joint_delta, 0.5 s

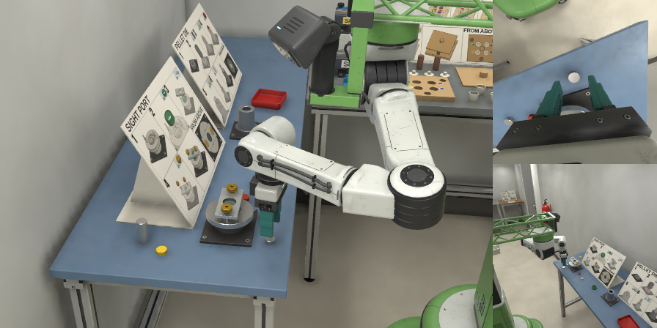R joints -107 81 99 134 -77 -89 -21, 536 183 54, 0 0 -100, 13 99 0, 48. Torso joints 401. Base. Camera 386 1272 886, 16 -84 -52, -98 -19 0

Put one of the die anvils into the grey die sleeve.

R498479535491539512505491
